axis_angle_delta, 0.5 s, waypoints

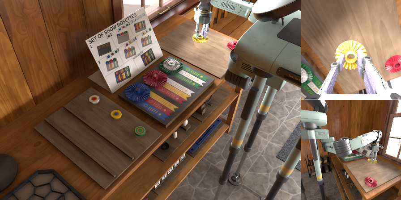R 616 -275 102, 0 0 -100, -45 -90 0, 33. Base. Camera -144 1063 1132, 45 -53 -72, -76 -65 0

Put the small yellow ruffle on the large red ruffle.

position: 0.4 19.9 0.0; rotation: 0.00 0.01 1.00 13.3; gripper: 2.8
base: 0.0 0.0 0.0
